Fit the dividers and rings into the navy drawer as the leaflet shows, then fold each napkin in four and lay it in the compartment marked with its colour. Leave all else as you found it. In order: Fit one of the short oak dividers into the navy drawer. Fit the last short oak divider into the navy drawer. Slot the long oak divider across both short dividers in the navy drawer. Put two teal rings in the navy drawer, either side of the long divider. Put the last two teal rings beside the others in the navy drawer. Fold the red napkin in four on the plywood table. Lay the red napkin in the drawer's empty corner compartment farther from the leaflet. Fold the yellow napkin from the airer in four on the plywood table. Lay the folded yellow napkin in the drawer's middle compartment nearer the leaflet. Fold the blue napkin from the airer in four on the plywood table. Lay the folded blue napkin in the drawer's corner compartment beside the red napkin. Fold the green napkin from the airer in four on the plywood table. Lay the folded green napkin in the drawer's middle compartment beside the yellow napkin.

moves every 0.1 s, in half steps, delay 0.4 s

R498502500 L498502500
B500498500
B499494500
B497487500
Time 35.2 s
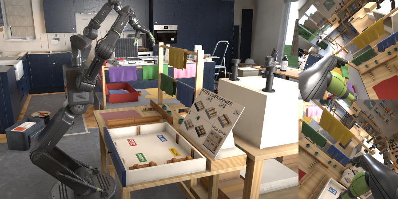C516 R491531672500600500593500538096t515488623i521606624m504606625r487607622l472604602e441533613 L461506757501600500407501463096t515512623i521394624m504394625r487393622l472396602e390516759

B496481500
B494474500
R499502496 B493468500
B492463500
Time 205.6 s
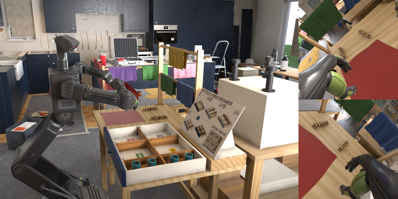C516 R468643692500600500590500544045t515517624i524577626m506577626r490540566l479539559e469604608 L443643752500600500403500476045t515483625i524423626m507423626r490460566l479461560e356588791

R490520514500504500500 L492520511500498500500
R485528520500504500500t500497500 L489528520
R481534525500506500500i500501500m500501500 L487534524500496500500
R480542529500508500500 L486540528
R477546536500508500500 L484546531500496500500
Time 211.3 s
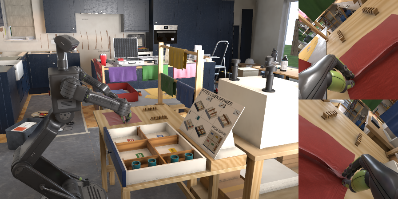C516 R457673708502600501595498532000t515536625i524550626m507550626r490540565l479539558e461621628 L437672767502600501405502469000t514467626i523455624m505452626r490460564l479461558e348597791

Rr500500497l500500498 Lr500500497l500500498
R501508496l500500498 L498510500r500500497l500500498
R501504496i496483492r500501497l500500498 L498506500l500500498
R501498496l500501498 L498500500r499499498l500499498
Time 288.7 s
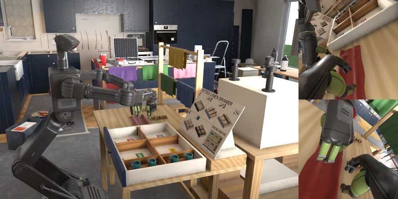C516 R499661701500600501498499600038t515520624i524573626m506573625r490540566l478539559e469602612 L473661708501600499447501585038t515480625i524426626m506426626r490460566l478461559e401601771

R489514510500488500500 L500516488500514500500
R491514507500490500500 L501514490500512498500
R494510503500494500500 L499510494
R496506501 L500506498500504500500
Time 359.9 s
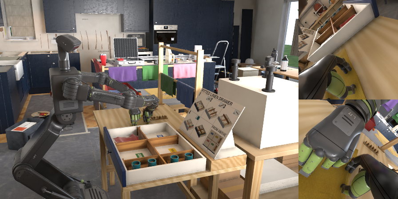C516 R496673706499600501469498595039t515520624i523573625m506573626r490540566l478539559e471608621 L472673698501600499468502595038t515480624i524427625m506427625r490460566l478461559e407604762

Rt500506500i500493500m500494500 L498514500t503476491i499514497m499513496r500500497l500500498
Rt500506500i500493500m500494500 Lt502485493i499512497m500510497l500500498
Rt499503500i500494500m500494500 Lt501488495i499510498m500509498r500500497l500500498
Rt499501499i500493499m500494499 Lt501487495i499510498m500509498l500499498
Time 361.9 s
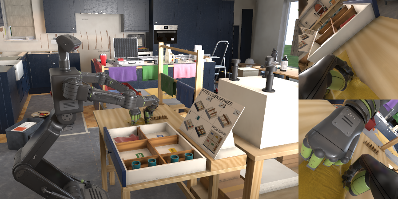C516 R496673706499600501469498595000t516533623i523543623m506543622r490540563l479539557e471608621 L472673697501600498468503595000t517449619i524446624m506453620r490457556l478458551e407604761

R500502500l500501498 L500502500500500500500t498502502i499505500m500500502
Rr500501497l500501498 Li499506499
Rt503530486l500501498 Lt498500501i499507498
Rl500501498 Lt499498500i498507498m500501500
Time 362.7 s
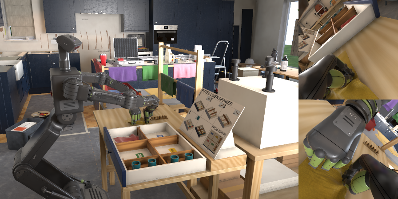C516 R496673706499600502469498595000t517534623i523545624m506543623r490541557l478541552e471608621 L472672697501600497468503595000t517453624i526447627m506455624r490459566l479461560e407604762

Li493512494r500500497
R498500500 Li494514493m499507496r500500497l500500498
R498502500 Li494514493r500500497l500500498
Ll500500498
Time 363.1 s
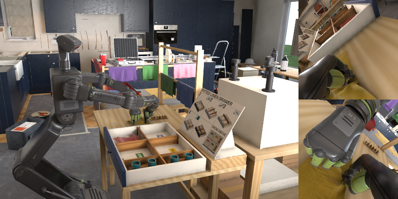C516 R497673706499600502469498595000t517535623i523546624m506542623r490543556l478542551e471608621 L472673697501600497468503595000t515445620i524453625m505461620r490459562l479461556e407604762

Lr500499497l500499498
Ll500499498
hold
Lr499499499l500499499
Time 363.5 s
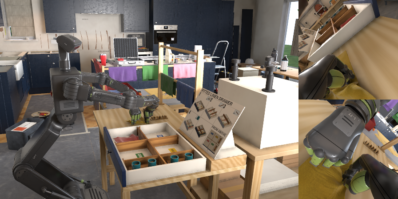C516 R496673706499600502469498595000t517535623i523545624m506542623r490543556l478542551e471608621 L472673697501600497468503595000t515445620i524453624m505461620r490460559l479461554e407604762

hold
Lr499499499l500499499
Lr500499499
hold
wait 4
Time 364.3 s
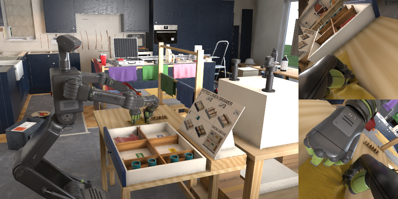C516 R496673706499600502469498595000t517535623i523545624m506542623r490543556l478542551e471608621 L472673697501600497468503595000t515445620i524453624m505461620r490457556l478458551e407604762

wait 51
R498500500 L498500498
R498494498 L498494498
R500488498 L498488500
R499484496 L498482500
R497484496 L498482498
R498484498 L498484498502500500500
R498486498 L498484498
R500486498 L498484500
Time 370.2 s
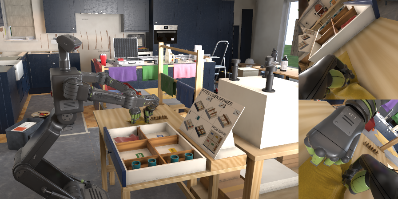C516 R496671706499600502469498595000t517535623i523546624m506542623r490543556l478542551e471607620 L472670698501600497468503595000t515445620i524453624m505461620r490457556l478458551e407603762

R500488498 L498486498500500502500
R498492498 L498492498t500508504i500499501m501490504r500500501l500500501
Lt501510504i501498501m500489504r500501503l501501503
Lt500511504i501498501m500488504r500501505l501502504
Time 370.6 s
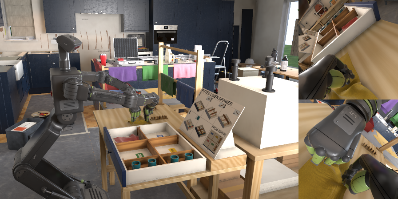C516 R496667705499600502469498595000t517535623i523545624m506542623r490543556l478542551e472606619 L472666698501600499468502595000t515445620i524453624m505461620r490457556l478458551e406601763

Lt499511503r500501506l501502505
Lr500501505l500501504
Lt499510503i501500500m499491505l500500503
Lt499509502
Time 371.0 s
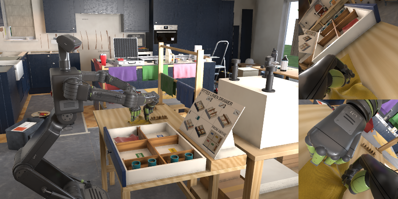C516 R496667705499600502469498595000t517535623i523545624m506542623r490543556l478542551e472605618 L472666697500600499468501595000t515446621i525450626m505459620r490458559l479460553e407600763

Lt498509502
Lm499491505
Lt498508502m499492505r500500499l500500499
Lr500500498l500500498
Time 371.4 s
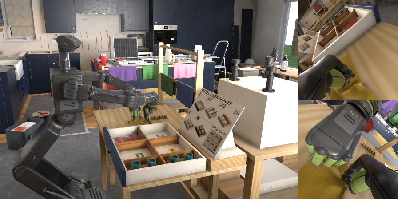C516 R496667705499600502469498595000t517535623i523545624m506542623r490543556l478542551e472605618 L472666697500600499468501595000t515447620i526450626m505458619r490459564l479460558e407600763

Li501499500m498491505
Lt497507502r500499498l501500498
hold
Lt497507502i502497501
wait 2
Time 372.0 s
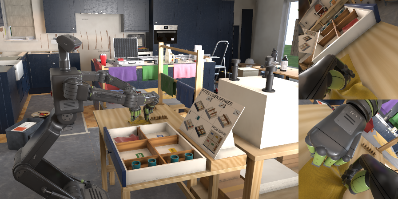C516 R496667705499600502469498595000t517535623i523545624m506542623r490543556l478542551e472605618 L472666697500600499468501595000t515448619i526452625m505459619r490459561l479460555e407600763

hold
Lt496508502l500499500
hold
hold
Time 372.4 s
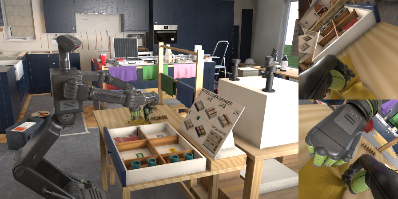C516 R496667705499600502469498595000t517535623i523545624m506542623r490543556l478542551e472605618 L472666697500600499468501595000t516448619i527451625m504458619r490459561l479460555e407600763

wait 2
R500512498t502528487i495487493m498490493 L499496504i501499500
R500522498t501525489i496488494m499492494 L498490512t496511504i501495501m498490505r500501501l500501501
R498526500t501523491i496489495m499493495 L495486525t496520504i501488502m498483505r500501503l500500502
R498524500500500498500t500522492i496490496m499493496 L493486535t496525503i502485503m498479504r500502504l500500503
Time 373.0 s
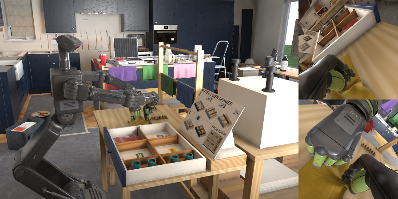C516 R496667705499600502469498595000t517535623i523545624m506542623r490543556l478542551e472605618 L472666697500600499468501595000t515449618i528450626m504456621r490458561l479460555e407600763

R498522500t500520492m499494496 L490490544t497520501i501485502m499484501l500500502
R498516500t501520493m499494497 L486496544t500509500i500493500m500492500r500500502l500500502e477492520
Rt501519493i499490496 L490500530t501503501i500492500m501497500
Rt500519493m499495497 Lt502500502i500493500r500499501l500501501
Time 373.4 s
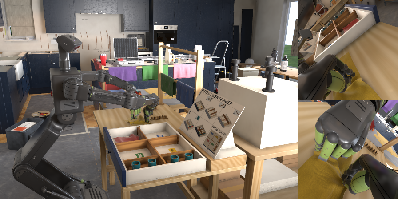C516 R496672705500600501469498595000t517535624i522546624m505542623r490543556l478542551e471608619 L471662704500600499468501595014t512469622i528442628m502438625r490460564l478460557e404599765

Rt499518493i498491496 Li499495499m502500500
Ri495493497 Li499494499
Lt501499500i499495498m502500500
Lt501499500i499497499
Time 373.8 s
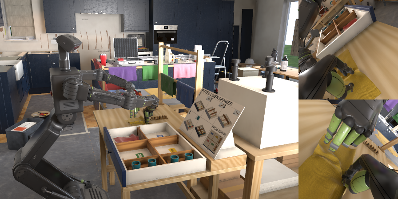C516 R497673705500600502469498595000t518535624i525545624m506542623r490543556l478542551e471609620 L470662709500600498468502595024t512475623i526438628m503433625r490460566l478460559e400598768

Rt500515495i498495498m501499499r500500501 L495500511i499500498
R498506498t499503498i501508501m502512502r500499502l500499501 L489500534m501501500
Rt498489501i502520503m500527504r500499505l501498506 L485502549t501499501i499501499m501501500
Rt498484501i502525501m501527503r500498505l500498505 L485504549
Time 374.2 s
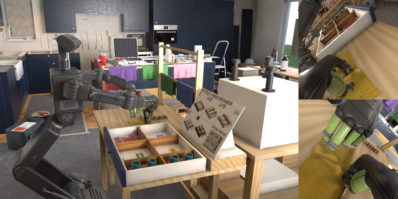C516 R496673705500600501469499595000t517535623i523546624m504541622r490543556l478542551e471609620 L470662709500600499468501595026t513474624i525432627m505433625r490460566l478461559e400598768

Rt498484502i501527499m500519501r500499504 L486506540
Rt499491500i499523497m501513499l500500502 L490506530
Rt499493500i499517497m501510499r500500502 L492504517
Rt500493500i500504500m501504500r500500502l501500502
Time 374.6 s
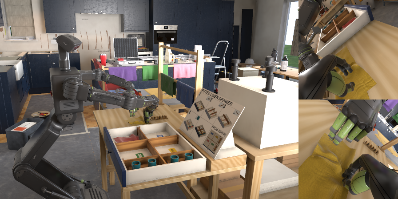C516 R496673705500600502469498595018t516527624i523558626m505564626r490542561l479539556e471609620 L467662717500600499468501595024t514473624i524433625m506434625r490460566l478461559e395599771

Ri501496502m500499501r500500502 L498500500
Rt500499501i501500502m500501501r500499503l501500502
Rt500508500i500498501m500499500r500499501l501500500
Rt501515498i499496500m500496498r500500497l500500498
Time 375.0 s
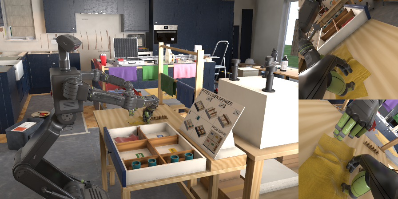C516 R496673706500600502469498595043t515521623i523581623m507577625r490541563l478539558e471609620 L465663722500600498468502595024t515472625i524434625m506434625r490460566l478461559e393599773

Rt501517497i499494500m499494498r500500497l500500497
R500506498t501511498m499495499r500500497
R500502498t500502500r500500497l501501498
R499496496t499483503i501500501m500504502r500500502l500500502
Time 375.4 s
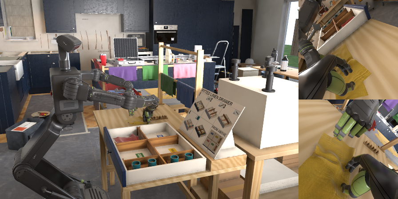C516 R496673705500600501469499595034t515526623i523577625m507575625r490540564l479539558e471609620 L465663722500600498468501595024t515472625i524434625m506434625r490460566l478461559e393599773

R499486496r500499503l500500502
R500474498i501501500
R498466500r500500502l500500502
R498466500e507474495
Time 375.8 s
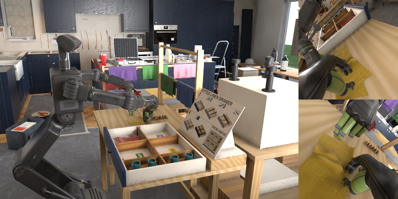C516 R496673705500600501469499595030t515528624i523574626m506573625r490540563l479539557e471609620 L465663722500600498468501595024t515472625i524434625m506434625r490460566l478461559e393599773

R498474498
Rr500500501
hold
hold
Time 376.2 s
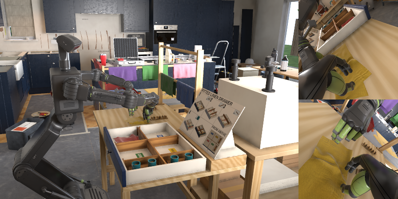C516 R496667705500600502469499595040t515520625i524574625m506575626r490540565l479539559e472605618 L465663722500600498468501595024t515472625i524434625m506434625r490460566l478461559e393599773

L499508496
L501516492e504498497
L501524490
L503528490
L501532490
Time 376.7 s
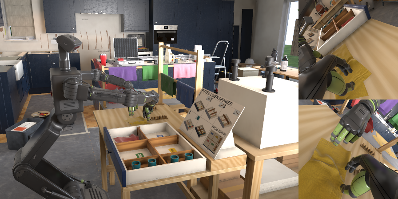C516 R496665705500600501469499595040t515520625i524575625m506575626r490540566l478539559e473604618 L466663722500600498468501595024t515472625i524434625m506434625r490460566l478461559e393600773

L501530492
L499528494
L497524496
L498514498
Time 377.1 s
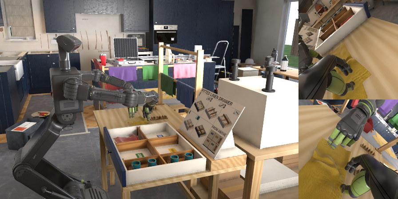C516 R496665705500600501469499595040t515520625i524575625m506575626r490540566l478539559e472604618 L466669720500600498468501595024t515472625i524434625m506434625r490460566l478461559e395602771

hold
hold
L500508502500502500500
L501508506500504500500
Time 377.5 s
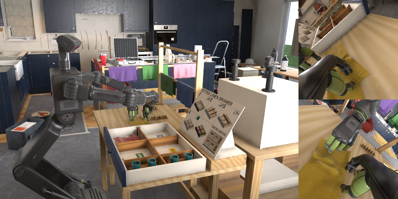C516 R496665705500600501469499595040t515520625i524575625m506575626r490540566l478539559e473604618 L466673719500600498468502595024t515472624i524434625m506434625r490460566l478461559e395604771

L504508512500508500500t500501500
R500500500 L506508515500508500500
L506508517500508500500
L505506518500510500500t499503500
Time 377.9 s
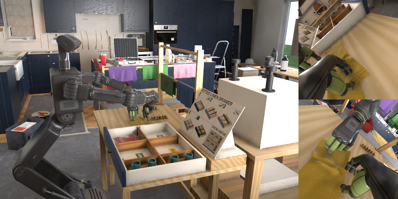C516 R496665705500600501469499595040t515520625i524575625m506575626r490540566l478539559e472604618 L467673720500600499470501595022t516471624i524434625m506434625r490460566l478461559e395604770

L506506517500510500500t499504500
L506506517500510500500
L507506519502510500500t499503501i500501500
L507506519502508500500
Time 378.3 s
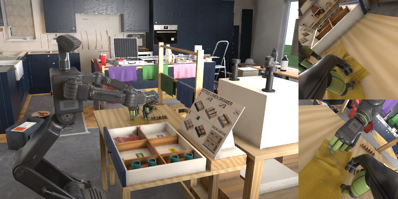C516 R496665705500600501469499595040t515520625i524575625m506575626r490540566l478539559e472604618 L468673723500600498477502597023t516471624i524433625m506434625r490460566l478461559e397605769

L506506517500508500500t500497499i500503499m500502499r500500499
L505508518500510500500t500492498i499505499m500505499r500500497l501499497
L504506516502510500500t500495499i499504499m500504499
L504506514502508500500m500502500r500500497
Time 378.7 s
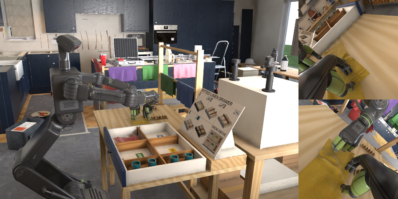C516 R496665705500600501469499595040t515520625i524575625m506575626r490540566l478539559e472604618 L470673726500600498482502598024t515473624i524434625m506434625r490460566l478461559e399606767

L503506508i500501500r500500497l500500498
Lt500502501l500500498
Li500500501r499499498
Lt499503501r499499500
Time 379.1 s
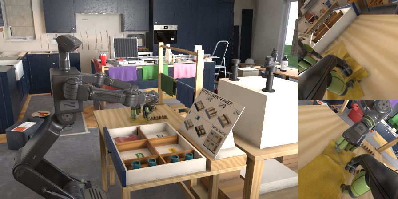C516 R496665705500600501469499595040t515520625i524575625m506575626r490540566l478539559e472604618 L472673730500600498489502599014t516467623i523437624m506438624r490460563l479460556e401606766

L498504502m500499501l500500501
L496498501t500503501i500498501m500498501r500500502l500500502
L494492501500498500500t500505500i500496500m500496500r500501503l501501503
L492482497500496500500t500506500i500494500m500495500r500502503l501501503e492482511
L487478494500494500500t500505500m500495500r500501503l501501503
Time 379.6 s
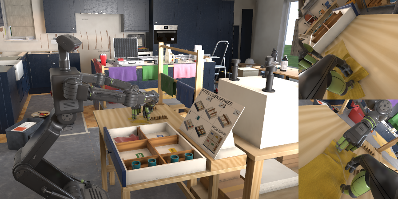C516 R496665705500600501469499595040t515520625i524575625m506575626r490540566l478539559e472604618 L472673730500600498489502599016t515468624i523438625m506437625r490459561l478460555e402606765

L479484491500490500500l500500502
L472494488500486500500m500499500
L470498486500484500500r500499501
L472502486500486500500
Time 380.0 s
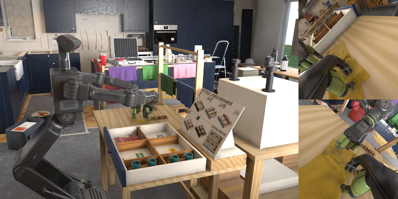C516 R496665705500600501469499595040t515520625i524575625m506575626r490540566l478539559e472603618 L470669729500600498487502599027t515474624i523432625m506432625r490461565l479461558e400604768

L479510491500490500500
L487516494
L493512497500498500500
L496506499
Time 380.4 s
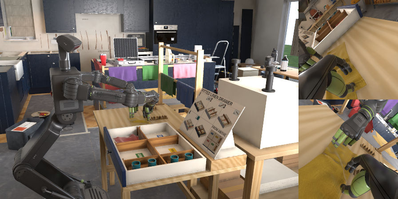C516 R496665705500600501469499595040t515520625i524575625m506575626r490540566l478539559e472604618 L465669727500600499476501597029t515475624i523431625m506431625r490460566l479461560e393602772

hold
hold
L500506502
L501512504
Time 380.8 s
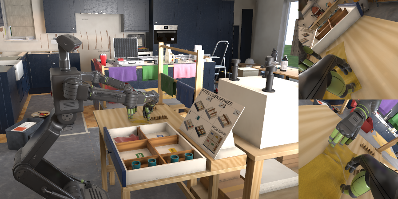C516 R496665705500600501469499595040t515520625i524575625m506575626r490540566l478539559e472604618 L463671726500600499474501596029t515476624i523431625m506431625r490460566l479461560e391603773

L500514502
L500512502
hold
hold
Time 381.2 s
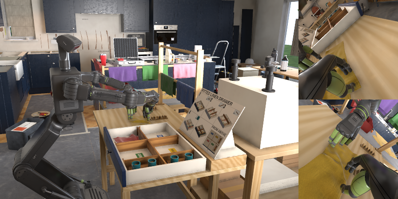C516 R496665705500600501469499595040t515520625i524575625m506575626r490540566l478539559e472604618 L463672727500600499474501597029t515476624i523431625m506431625r490460566l479461560e391604773

Li501500500
Lt499500501
Lt499496500i500505500m500505500
hold
Lt499495500i500505500m500505500
Lt500496500i500505500m500505500
Lt500496500i500505500m500505500
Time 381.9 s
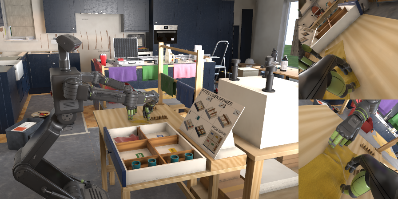C516 R496665705500600501469499595040t515520625i524575625m506575626r490540566l478539559e472604618 L463673727500600499474501596029t516475624i524431625m506431625r490460566l479461560e391604772

Lt500495500i500506500m500505500
Lt500495500i500506500m500505500
Lt500495500i500506500m500505500
Lt500494500i500506500m500505500
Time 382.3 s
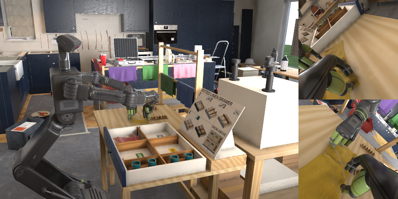C516 R496665705500600501469499595040t515520625i524575625m506575626r490540566l478539559e472604618 L463673727501600499474501596017t515471625i524439626m506439625r490460566l479461560e391604772

Lt500494500i500506500m500505500
Lt500493500i500506499m500505500
Lt500492499i500506498m500506499
Lt500491499m500506500
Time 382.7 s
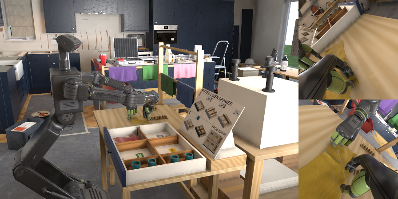C516 R496665705500600501469499595040t515520625i524575625m506575626r490540566l478539559e472604618 L463673727501600499474501596008t515467625i524445626m506444625r490460566l479461560e391604772

Lt500491499
Lt501488496i498503499m499504497r500500499l500500499
Lt502479493i497507498m499508495r500500497l500500497
Lt503474489i496510496m499511493l501500497
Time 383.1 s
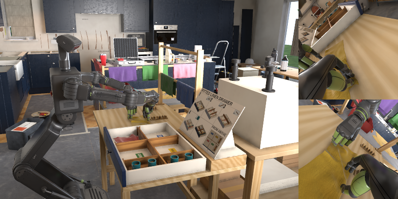C516 R496665705500600501469499595040t515520625i524575625m506575626r490540566l478539559e472604618 L463673728501600499474501596000t515464626i524451625m506449626r490460566l479461560e391604772

Lr500500497
Lr500500497l501499498
Lt503475490l501499498
Lr500500497l500500498
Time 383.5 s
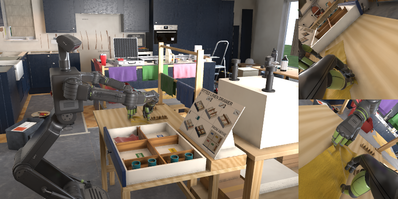C516 R496665705500600501469499595040t515520625i524575625m506575626r490540566l478539559e472604618 L464673727501600499474501596000t514462626i524452625m506449626r490460564l478461558e391604772

Ll500500498
Lr500499497l500500498
Ll500499498
Lr500499498l500499498
Lr500499498
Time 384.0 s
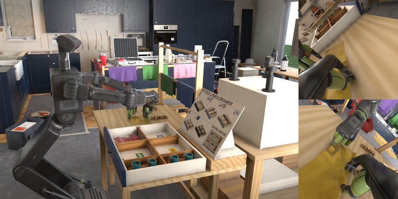C516 R496665705500600501469499595040t515520625i524575625m506575626r490540566l478539559e472604618 L464673727501600499474501596000t514461625i524453624m509450626r490460560l479460554e391604772

Ll500499499
Lr500499499
L496506499r499499499
L496504499
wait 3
L498500498
L498496498
L498490500
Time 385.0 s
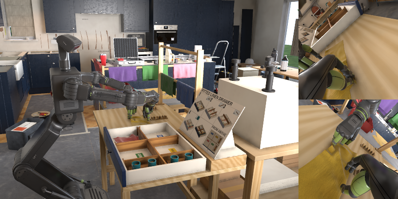C516 R496665705500600501469499595040t515520625i524575625m506575626r490540566l478539559e472604618 L463673727501600499474501596000t514461625i524453624m508450626r490458556l478458551e391604772

L500486502
L501482504e499482504
L503480504
L503480504
L505482503
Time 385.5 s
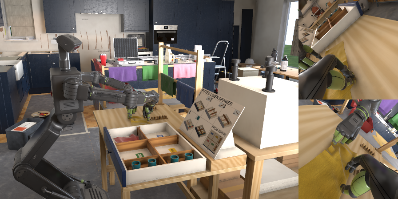C516 R496665705500600501469499595040t515520625i524575625m506575626r490540566l478539559e472604618 L463671728500600499474501597000t514461625i524453624m508450626r490458556l478458551e391603773

L503486506
L503492504
L502496502
hold
